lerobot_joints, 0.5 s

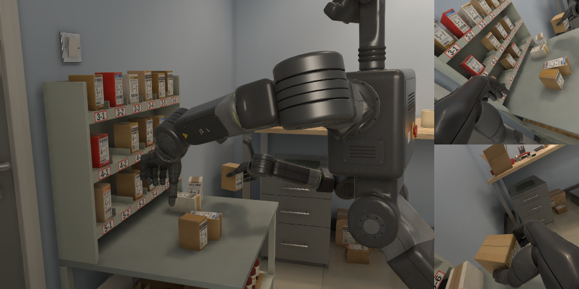R joints 18 14 -33 102 -46 -89 144, 537 -239 826, 88 -8 -47, -8 -100 0, 51, tips 16 11 124, 21 77 125, 4 77 125, -12 77 121, -28 74 109. L joints 44 105 -55 120 123 -26 -37, 389 374 952, 21 -15 -97, -80 54 -25, 75, tips 15 -1 124, 21 -91 125, 3 -91 125, -12 -92 121, -28 -93 108. Torso joints 265. Base. Camera -176 1078 1237, 51 -84 -19, -86 -51 -1
{"right_j1.pos": 18.4, "right_j2.pos": 13.9, "right_j3.pos": -33.2, "right_j4.pos": 102.2, "right_j5.pos": -46.4, "right_j6.pos": -88.7, "right_j7.pos": 144.2, "right_grip.pos": 53, "right_thumb_x.pos": 15.5, "right_thumb_y.pos": 11.5, "right_thumb_z.pos": 124.4, "right_index_x.pos": 20.9, "right_index_y.pos": 77.3, "right_index_z.pos": 125.4, "right_middle_x.pos": 3.9, "right_middle_y.pos": 77.4, "right_middle_z.pos": 125.5, "right_ring_x.pos": -12.4, "right_ring_y.pos": 77.2, "right_ring_z.pos": 121.4, "right_little_x.pos": -27.9, "right_little_y.pos": 74.5, "right_little_z.pos": 109.4, "left_j1.pos": 44.2, "left_j2.pos": 104.7, "left_j3.pos": -54.5, "left_j4.pos": 120.1, "left_j5.pos": 122.7, "left_j6.pos": -25.8, "left_j7.pos": -36.6, "left_grip.pos": 78, "left_thumb_x.pos": 15.1, "left_thumb_y.pos": -1.2, "left_thumb_z.pos": 124.4, "left_index_x.pos": 21.4, "left_index_y.pos": -91.3, "left_index_z.pos": 125.4, "left_middle_x.pos": 3.5, "left_middle_y.pos": -91.4, "left_middle_z.pos": 124.9, "left_ring_x.pos": -12.3, "left_ring_y.pos": -91.9, "left_ring_z.pos": 121.4, "left_little_x.pos": -27.9, "left_little_y.pos": -93.3, "left_little_z.pos": 107.7, "t1.pos": 264.8, "forward.pos": 0.0, "left.pos": 0.0, "turn_left.pos": 0.0}

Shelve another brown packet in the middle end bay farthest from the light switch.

{"right_j1.pos": 35.6, "right_j2.pos": 12.3, "right_j3.pos": -33.7, "right_j4.pos": 97.4, "right_j5.pos": -35.9, "right_j6.pos": -90.3, "right_j7.pos": 133.8, "right_grip.pos": 38, "right_thumb_x.pos": 15.6, "right_thumb_y.pos": 25.9, "right_thumb_z.pos": 122.7, "right_index_x.pos": 20.8, "right_index_y.pos": 69.3, "right_index_z.pos": 124.5, "right_middle_x.pos": 4.1, "right_middle_y.pos": 72.9, "right_middle_z.pos": 124.7, "right_ring_x.pos": -12.4, "right_ring_y.pos": 75.1, "right_ring_z.pos": 121.2, "right_little_x.pos": -27.9, "right_little_y.pos": 73.7, "right_little_z.pos": 109.4, "left_j1.pos": 44.2, "left_j2.pos": 104.7, "left_j3.pos": -54.5, "left_j4.pos": 120.1, "left_j5.pos": 122.7, "left_j6.pos": -25.8, "left_j7.pos": -36.5, "left_grip.pos": 79, "left_thumb_x.pos": 15.7, "left_thumb_y.pos": -1.4, "left_thumb_z.pos": 124.3, "left_index_x.pos": 21.3, "left_index_y.pos": -91.3, "left_index_z.pos": 125.3, "left_middle_x.pos": 3.5, "left_middle_y.pos": -91.6, "left_middle_z.pos": 125.0, "left_ring_x.pos": -12.2, "left_ring_y.pos": -92.1, "left_ring_z.pos": 121.4, "left_little_x.pos": -27.9, "left_little_y.pos": -93.7, "left_little_z.pos": 107.6, "t1.pos": 264.1, "forward.pos": 0.1, "left.pos": -0.1, "turn_left.pos": 0.0}
